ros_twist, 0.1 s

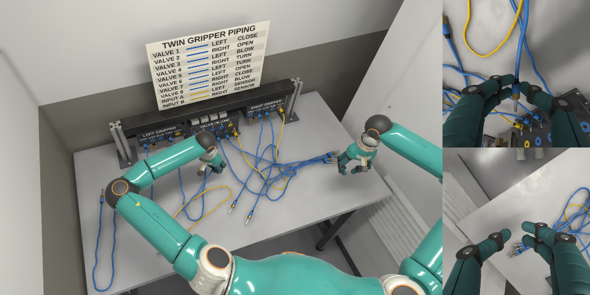R 499 -182 203, -1 0 -100, 1 100 0, 15, tips 0 -16 146, 12 16 146, -12 16 147. L 510 299 84, 22 -9 -97, 36 93 0, 7, tips 0 13 145, 12 -10 146, -12 -12 146. Base. Camera -127 199 1128, 57 7 -82, 14 -99 2

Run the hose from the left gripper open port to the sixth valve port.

right_twist: {linear: {x: 0.000, y: 0.000, z: 0.000}, angular: {x: 0.00, y: 0.00, z: 0.00}}
right_gripper: {position: 0.015}
right_thumb: {thumb_x: 0.000, thumb_y: 0.000, thumb_z: 0.000}
right_index: {index_x: 0.000, index_y: 0.000, index_z: 0.000}
right_middle: {middle_x: 0.000, middle_y: 0.000, middle_z: 0.000}
left_twist: {linear: {x: 0.208, y: 0.001, z: -0.008}, angular: {x: -0.04, y: -0.04, z: 0.89}}
left_gripper: {position: 0.000}
left_thumb: {thumb_x: 0.000, thumb_y: 0.000, thumb_z: 0.000}
left_index: {index_x: 0.000, index_y: 0.000, index_z: 0.000}
left_middle: {middle_x: 0.000, middle_y: 0.000, middle_z: 0.000}
cmd_vel: {linear: {x: 0.000, y: 0.000}, angular: {z: 0.00}}
